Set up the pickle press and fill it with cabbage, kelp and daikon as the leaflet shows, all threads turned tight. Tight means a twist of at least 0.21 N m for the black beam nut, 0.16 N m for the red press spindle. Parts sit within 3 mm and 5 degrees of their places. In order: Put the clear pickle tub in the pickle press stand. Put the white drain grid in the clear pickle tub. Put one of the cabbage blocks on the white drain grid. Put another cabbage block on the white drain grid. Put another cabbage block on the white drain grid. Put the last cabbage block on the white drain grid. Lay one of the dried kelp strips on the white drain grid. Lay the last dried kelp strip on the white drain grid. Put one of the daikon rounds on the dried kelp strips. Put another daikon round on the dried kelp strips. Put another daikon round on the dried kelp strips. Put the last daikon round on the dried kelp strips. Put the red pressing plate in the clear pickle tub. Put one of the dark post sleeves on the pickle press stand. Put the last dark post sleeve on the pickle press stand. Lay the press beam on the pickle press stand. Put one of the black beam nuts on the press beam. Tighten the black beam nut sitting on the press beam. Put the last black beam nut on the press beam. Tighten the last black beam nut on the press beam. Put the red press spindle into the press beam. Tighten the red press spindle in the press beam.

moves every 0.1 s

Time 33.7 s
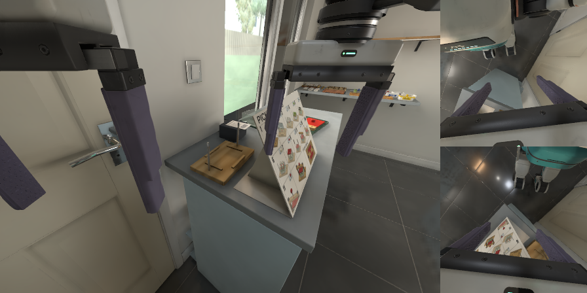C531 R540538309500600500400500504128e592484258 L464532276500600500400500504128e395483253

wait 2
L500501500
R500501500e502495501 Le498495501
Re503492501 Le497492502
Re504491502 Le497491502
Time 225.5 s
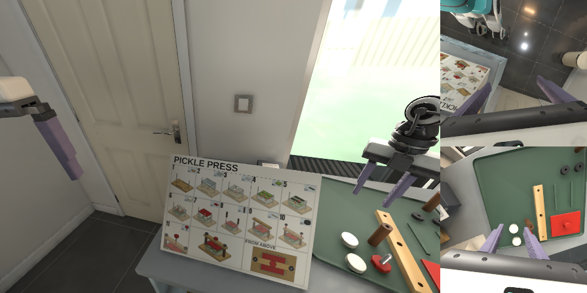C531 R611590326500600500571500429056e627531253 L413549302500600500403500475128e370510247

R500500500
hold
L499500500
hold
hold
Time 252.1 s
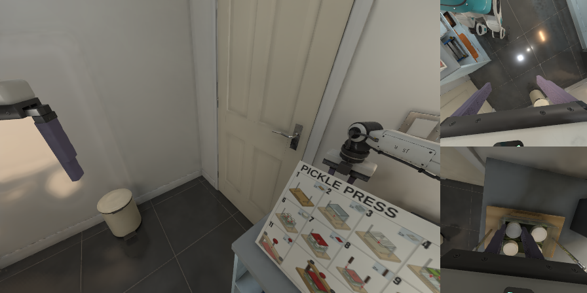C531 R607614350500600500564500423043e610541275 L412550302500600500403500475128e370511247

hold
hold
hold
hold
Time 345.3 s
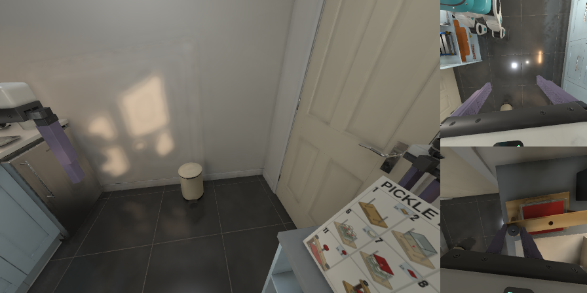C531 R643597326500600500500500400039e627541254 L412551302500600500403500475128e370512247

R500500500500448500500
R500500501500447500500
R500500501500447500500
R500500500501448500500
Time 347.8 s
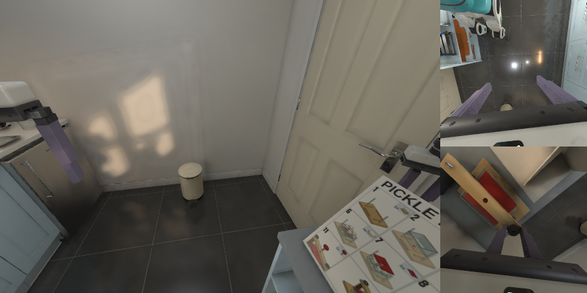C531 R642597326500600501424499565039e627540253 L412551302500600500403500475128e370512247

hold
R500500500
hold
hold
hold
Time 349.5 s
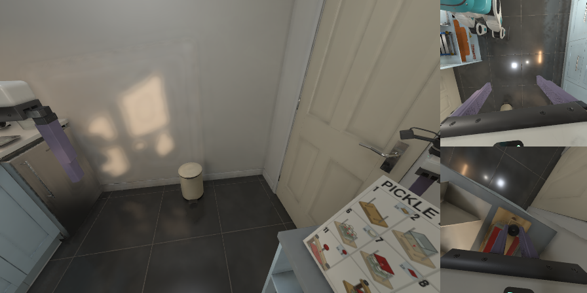C531 R642596326500600500591500541029e627540254 L412550302500600500403500475128e370512247

R500500500500555500500
R500500500500555500500
R500500500500555500500e501498500
R500500500500555500500
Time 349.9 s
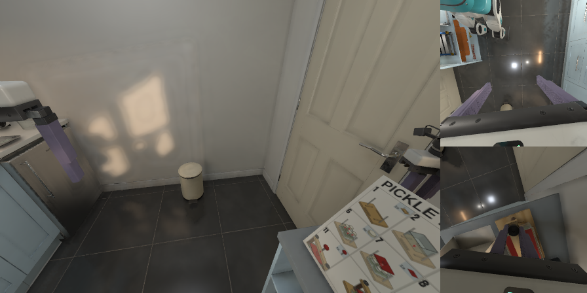C531 R642597326500600500592500460029e627541254 L412551302500600500403500475128e370512247

R500500500500555500500
R500500500500555500500
R500500500500555500500
R500500500500555500500
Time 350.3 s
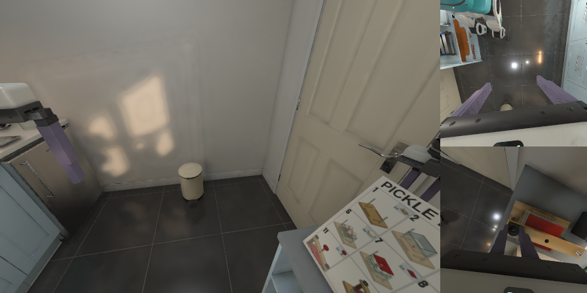C531 R642597326500600500532499405029e627541254 L412551302500600500403500475128e370512247

R500500500500555500500
R500500500501555500500
R500500500501555500500
R500500500500555500500e501498499
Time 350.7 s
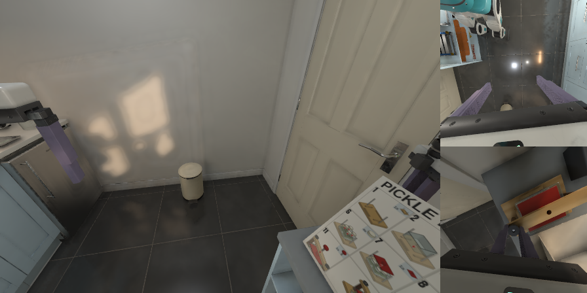C531 R642597326500600500451500413029e627542254 L412551302500600500403500475128e370512247

R500500500500555500500
R500500500501555500500
R500500500501551500500
R500500500500532500500
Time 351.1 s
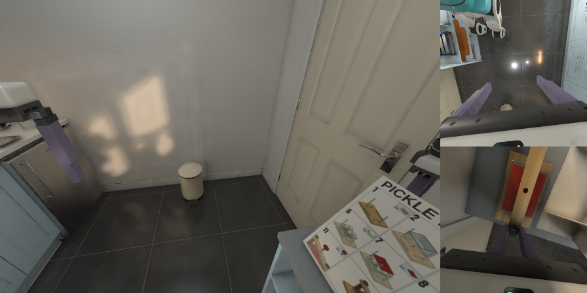C531 R642597326500600500403500475029e627542254 L412551302500600500403500475128e370512247

hold
hold
R500500500500500500500
R500500500500500500510
hold
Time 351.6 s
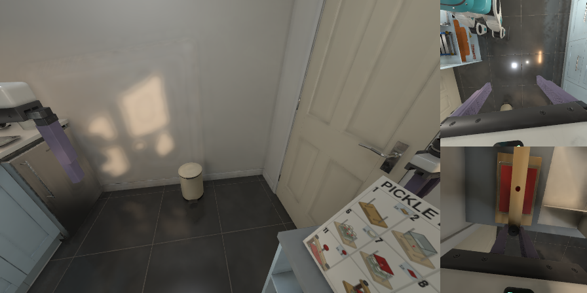C531 R642597326500600500401500485029e627542254 L412551302500600500403500475128e370512247

hold
hold
R500500500500496500500
R500500500500477500500
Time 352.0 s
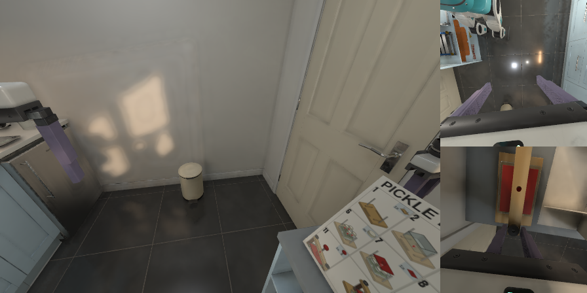C531 R642597326500600500402500478039e627542254 L412551302500600500403500475128e370512247

R500500500500456500500
R500500500500447500500
R500500500500445500500
R500500500500445500500
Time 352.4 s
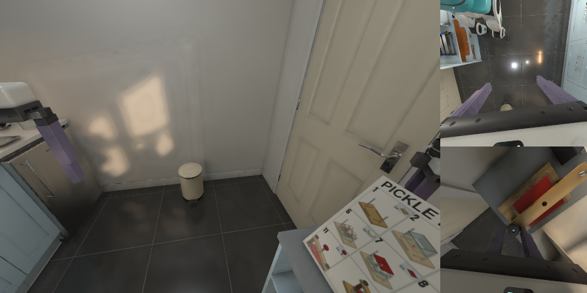C531 R642597326500600500448500415039e627542254 L412551302500600500403500475128e370512247

R500500500500445500500
R500500500500445500500
R500500500501445500500
R500500500501445500500
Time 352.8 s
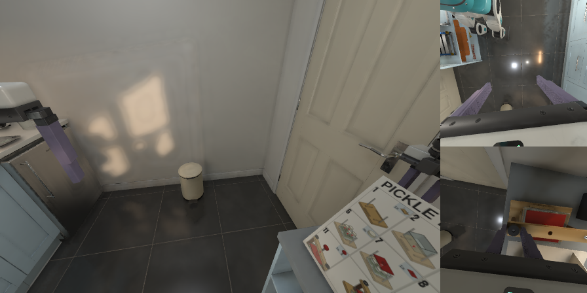C531 R642597326500600500528500404039e627542254 L412551302500600500403500475128e370512247

R500500500500445500500
R500500500500445500500e500496500 Le500501500
R500500500500445500500
R500499500500445500500
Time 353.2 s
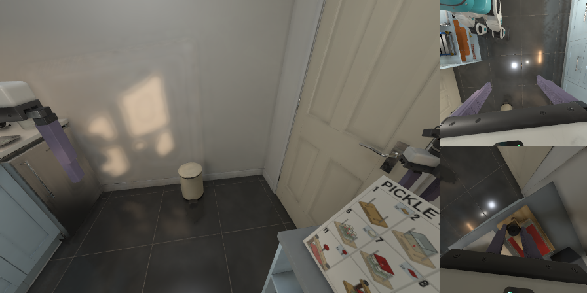C531 R642597326500600500590500457039e627540254 L412550302500600500403500475128e370512247

R500500500500445500500
R500500500501445500500
R500500500500445500500
R500500500500445500500
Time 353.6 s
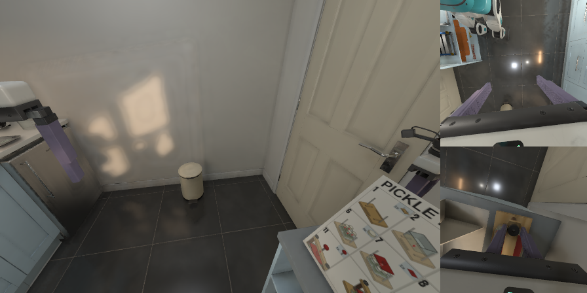C531 R642597326500600500593500538039e627540254 L412550302500600500403500475128e370512247

R500500500500445500500
R500500500500445500500
R500500500500445500500
R500500500500445500500
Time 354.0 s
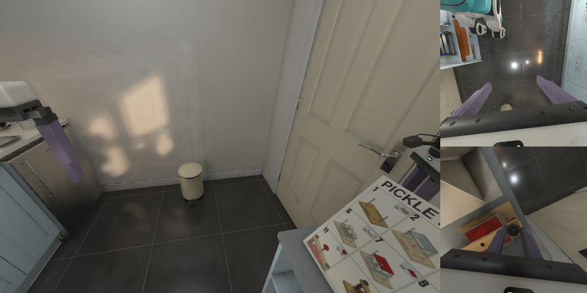C531 R642597326500600500534500594039e627540254 L412550302500600500403500475128e370512247

R500500500500445500500
R500500500500445500500
R500500500500445500500
R500500500500445500500e501496499 Le500500500
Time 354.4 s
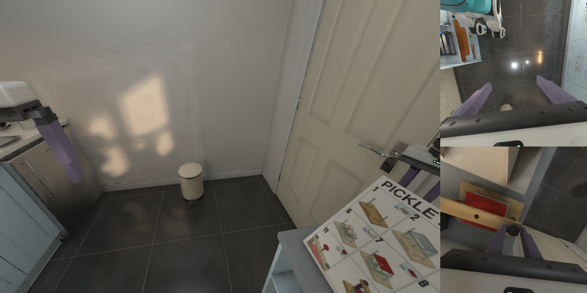C531 R642597326500600500444500583039e627540254 L412550302500600500403500475128e370512247

R500500500500449500500
R500500500500465500500
R500501500500483500500
hold
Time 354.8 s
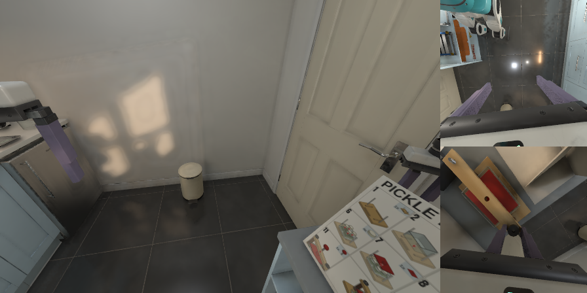C531 R642597326499600500420500559039e627540254 L412550302500600500403500475128e370512247

R500500500500499500500
R500500500500500499485
hold
hold
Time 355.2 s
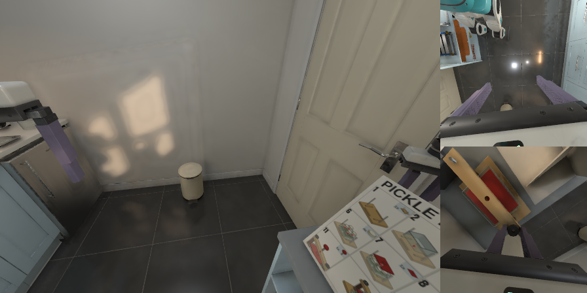C531 R642597326501600500419500559029e627540254 L412550302500600500403500475128e370512247

hold
hold
hold
R500500500500504501494
R500500500500523501500
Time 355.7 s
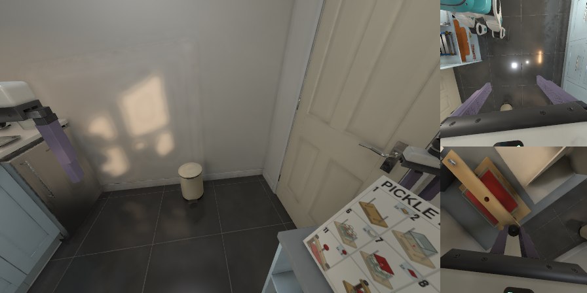C531 R642597326500600500424500565029e627540254 L412550302500600500403500475128e370512247

R500500500500544501500
R500500500501553500500
R500500500501555500500
R500500500501555501500
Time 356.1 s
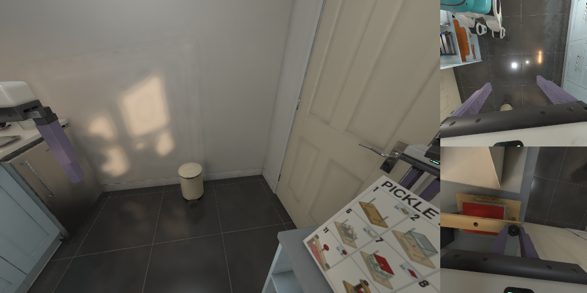C531 R642597326500600500493500600029e627540254 L412550302500600500403500475128e370512247

R500500500501555501500
R500500500501555500500
R500500500500555500500
R500500500500555500500
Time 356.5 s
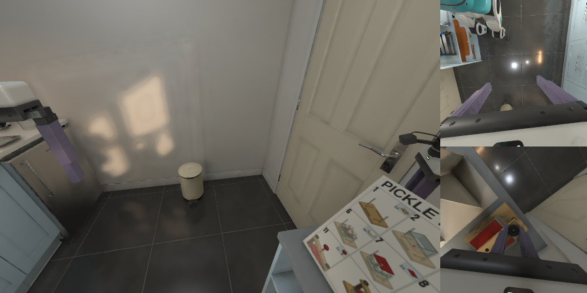C531 R642597326500600500569500572029e627541254 L412550302500600500403500475128e370512247

R500500500501555500500
R500500500501555500500e501497498 Le500500500
R500500500500555500500
R500500500500555500500
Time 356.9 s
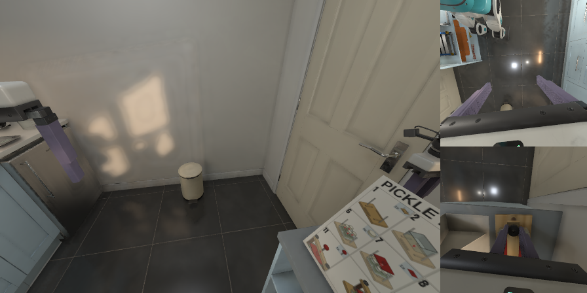C531 R642597326500600500600500497029e627540254 L412550302500600500403500475128e370512247

R500500500500555500500
R500500500500555500500
R500500500500556500500
R500500500500556500500
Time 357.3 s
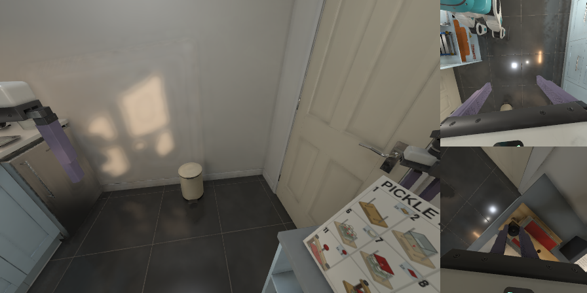C531 R642597326500600500564500423029e627541254 L412550302500600500403500475128e370512247

R500500500500555500500
R500500500500555500500
R500500500500555500500
R500500500500555500500
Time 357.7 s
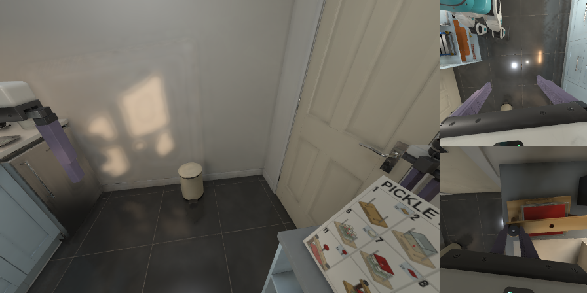C531 R643597326500600500486500401029e627541254 L412550302500600500403500475128e370512247

R500500500500555500500
R500500500500555500500
R500500500500555500500e501498500
R500500500500555500500
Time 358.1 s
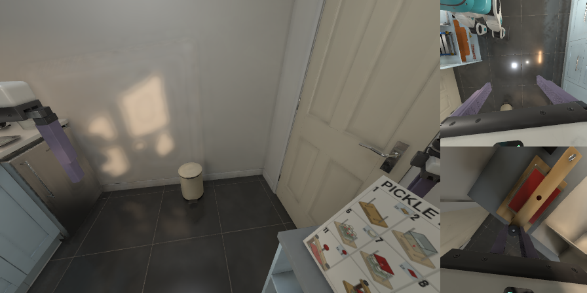C531 R642597326500600500417500444029e627541254 L412550302500600500403500475128e370512247

R500500500500551500500
R500500500500532500500
hold
R500500500500502500500
